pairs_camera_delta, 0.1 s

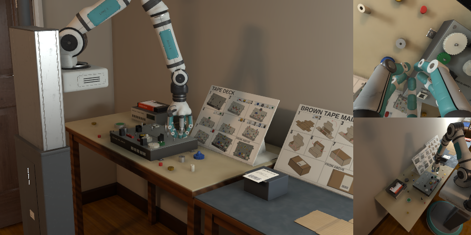R 11 71 1929, -1 96 26, -21 -26 94, 22, tips 0 -19 147, 18 -6 147, 11 15 147, -11 15 147, -18 -6 147. Base. Camera 1484, 0 -96 -26

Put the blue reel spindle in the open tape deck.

position x=+39 y=+1 z=-3 rotation rx=-0.1 ry=+0.1 rz=-0.1 grip=-1 thumb thumb_x=+0 thumb_y=+0 thumb_z=+0 index index_x=+0 index_y=+0 index_z=+0 middle middle_x=+0 middle_y=+1 middle_z=+0 ring ring_x=+0 ring_y=+1 ring_z=+0 little little_x=+0 little_y=+0 little_z=+0
